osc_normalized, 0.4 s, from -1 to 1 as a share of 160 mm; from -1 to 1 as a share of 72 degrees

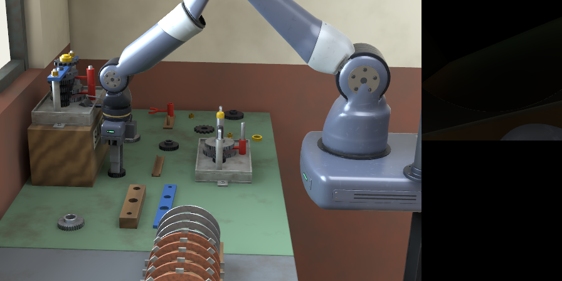R 608 -52 25, 3 0 -100, -9 -100 0, 23. Camera 368 1437 669, 1 -93 -36, -100 -2 2

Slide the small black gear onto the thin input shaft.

[0.004, -0.004, 0.183, 0.000, 0.000, 0.000, 0.73]
